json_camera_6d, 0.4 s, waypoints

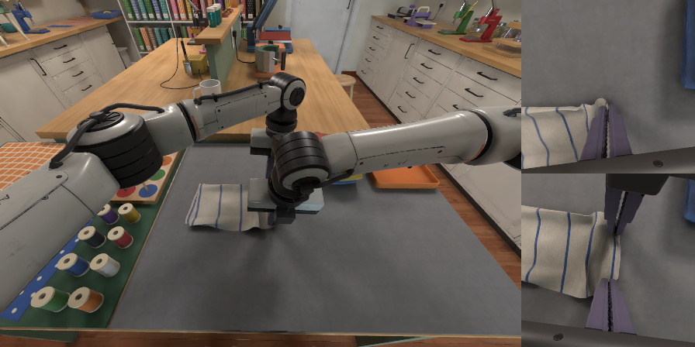R 31 112 473, -7 49 87, 100 6 5, 3. L 29 38 547, -8 78 62, 100 6 7, 5. Base. Head 0 46. Camera 1257, 0 -70 -72
{"right": {"position": [0.031, 0.112, 0.473], "rotation": [0.022, -0.869, 0.495, 0.997, 0.056, 0.054], "gripper": 0.003}, "left": {"position": [0.029, 0.038, 0.547], "rotation": [-0.017, -0.625, 0.781, 0.996, 0.055, 0.066], "gripper": 0.005}, "base": [0.000, 0.000, 0.000], "head": [-0.001, 0.798]}

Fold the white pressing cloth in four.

{"right": {"position": [0.013, 0.097, 0.458], "rotation": [0.027, -0.869, 0.494, 0.995, 0.071, 0.071], "gripper": 0.000}, "left": {"position": [0.011, 0.022, 0.532], "rotation": [-0.018, -0.624, 0.781, 0.994, 0.072, 0.080], "gripper": 0.000}, "base": [0.000, 0.000, 0.000], "head": [-0.001, 0.800]}
